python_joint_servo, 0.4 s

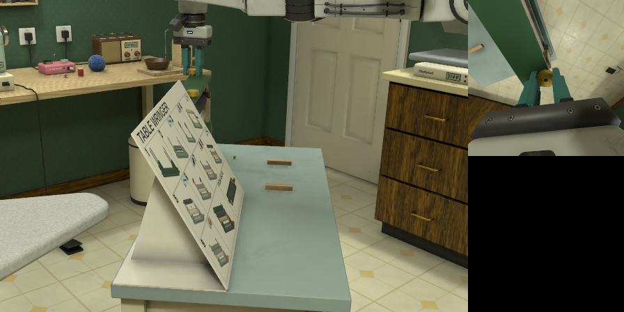R joints -25 86 73 26 -73 -94 74, 1011 100 225, 0 0 -100, 96 28 0, 25. Torso joints 452. Base. Camera 76 1377 517, 50 -80 -32, -84 -53 2
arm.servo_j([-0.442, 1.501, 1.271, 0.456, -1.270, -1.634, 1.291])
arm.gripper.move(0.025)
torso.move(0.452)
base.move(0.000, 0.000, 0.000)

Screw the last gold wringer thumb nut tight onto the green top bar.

arm.servo_j([-0.437, 1.497, 1.246, 0.448, -1.242, -1.647, 2.187])
arm.gripper.move(0.000)
